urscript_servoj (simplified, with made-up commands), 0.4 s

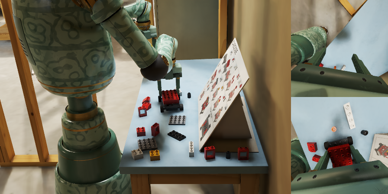R joints 34 11 -63 86 66 -111 25, 373 -32 789, 1 1 -100, 94 -34 0, 63. L joints 30 38 -43 114 93 -130 6, 379 220 895, 0 1 -100, 100 0 0, 83. Torso joints 399. Base. Camera -234 -1321 1440, 33 85 -42, 92 -39 -8
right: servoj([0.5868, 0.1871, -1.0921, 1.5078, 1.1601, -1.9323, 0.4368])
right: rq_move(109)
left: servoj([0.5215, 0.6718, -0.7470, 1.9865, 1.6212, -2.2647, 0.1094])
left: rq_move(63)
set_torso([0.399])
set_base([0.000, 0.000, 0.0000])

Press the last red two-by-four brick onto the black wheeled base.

right: servoj([0.5845, 0.1938, -1.0919, 1.5218, 1.1681, -1.9484, 0.4489])
right: rq_move(133)
left: servoj([0.5230, 0.6732, -0.7474, 1.9890, 1.6242, -2.2664, 0.1123])
